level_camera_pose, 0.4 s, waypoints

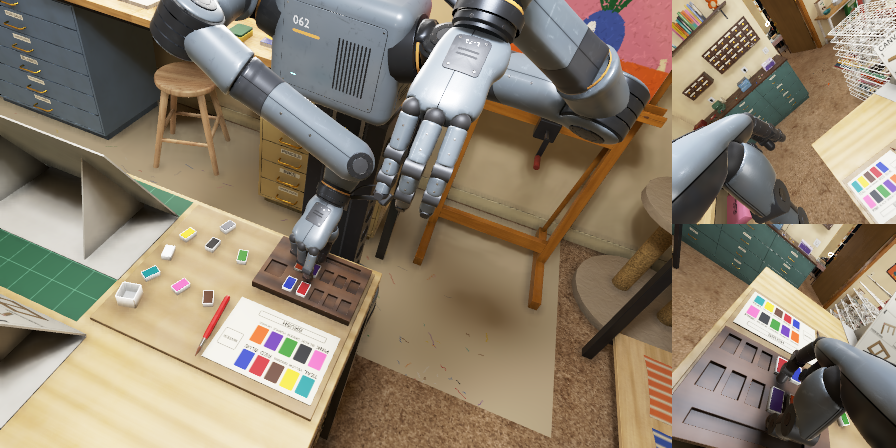R 53 697 587, 1 100 0, -56 1 -83, 22, tips 16 20 123, 26 73 124, 6 44 65, -13 41 59. L 123 288 396, 0 100 0, 43 0 90, 96, tips 17 13 122, 29 -106 123, 6 -107 125, -18 -107 121. Camera 742, 10 70 71, 99 -14 0
R513674397501600500444501417022t500500500i500500500m500500500r500500500 L531572349500600500543500590096t500500500i500500500m500500500r500500500

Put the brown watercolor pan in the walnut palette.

R499669391501600500457501410023t501500500i500499500m500500506r500499507
